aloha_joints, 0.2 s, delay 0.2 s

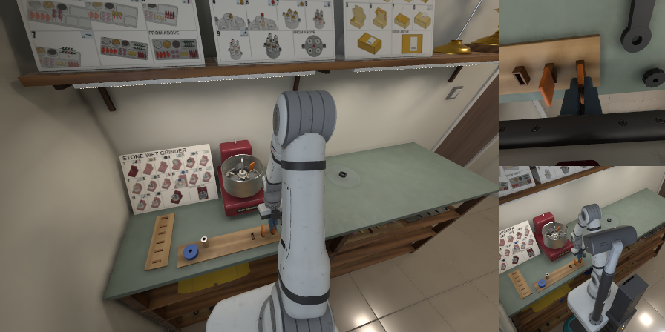R joints 13 26 132 -5 37 -6, 376 -84 54, -26 0 -97, -3 -100 1, 5. Torso joints 548. Base. Camera 6 127 731, 75 -21 -63, -27 -96 0
[0.223, 0.461, 2.304, -0.094, 0.637, -0.113, 0.05, 0.548, 0.000, 0.000, 0.000]

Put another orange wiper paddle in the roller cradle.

[0.222, 0.368, 2.294, -0.084, 0.738, -0.124, 0.00, 0.548, 0.000, 0.000, 0.000]
